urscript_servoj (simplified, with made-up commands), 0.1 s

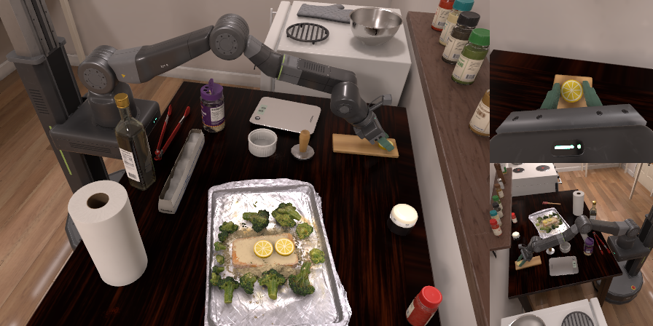R joints -4 78 23 14 34 161, 970 29 30, 69 18 -70, 25 -97 0, 44. Torso joints 365. Base. Camera 734 -954 786, -16 71 -68, 98 22 0
servoj([-0.0692, 1.3625, 0.4083, 0.2357, 0.5900, 2.8137])
rq_move(153)
set_torso([0.365])
set_base([0.000, 0.000, 0.0000])

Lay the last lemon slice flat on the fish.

servoj([-0.0652, 1.3317, 0.4248, 0.2355, 0.6048, 2.8130])
rq_move(158)
set_base([0.000, 0.000, -0.0001])
